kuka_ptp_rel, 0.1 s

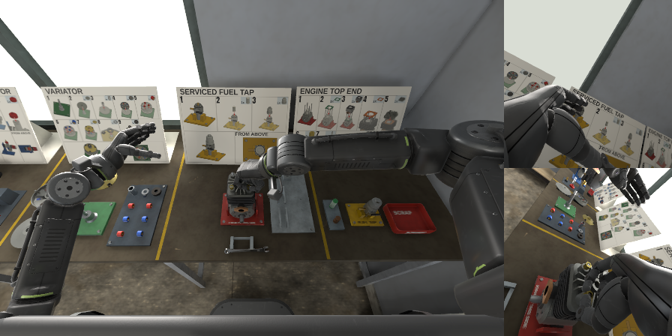R joints 82 35 -103 115 61 -42 25, 428 9 183, 0 0 -100, 41 91 0, 0, tips 15 31 90, 19 47 93, 5 37 59, -8 34 54, -17 34 48. L joints -7 34 14 116 85 -37 31, 504 255 299, 38 -90 -22, -92 -35 -17, 81, tips 13 10 103, 18 -89 104, 3 -89 105, -11 -90 102, -24 -88 86. Torso joints 814. Base. Head 0 53. Camera 126 1 677, 60 0 -80, 0 -100 0

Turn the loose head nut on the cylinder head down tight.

L: PTP_REL {A1 0.00, A2 0.00, A3 -0.01, A4 0.03, A5 -0.05, A6 0.01, A7 0.04}
